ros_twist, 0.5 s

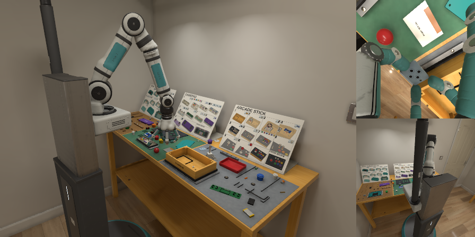R 354 -169 941, 1 1 -100, -13 -99 -1, 40, tips 0 -28 132, 101 -33 138, 17 22 133, -16 23 132, -102 -33 138. Base. Camera -431 -996 1465, 69 65 -31, 69 -73 1

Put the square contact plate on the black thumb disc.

twist: {linear: {x: 0.000, y: 0.001, z: 0.000}, angular: {x: 0.00, y: 0.00, z: 0.00}}
gripper: {position: 0.025}
thumb: {thumb_x: 0.000, thumb_y: 0.000, thumb_z: 0.000}
index: {index_x: 0.000, index_y: 0.000, index_z: 0.000}
middle: {middle_x: 0.000, middle_y: 0.000, middle_z: 0.000}
ring: {ring_x: 0.000, ring_y: 0.000, ring_z: 0.000}
little: {little_x: 0.000, little_y: 0.000, little_z: 0.000}
cmd_vel: {linear: {x: 0.020, y: 0.232}, angular: {z: 0.004}}
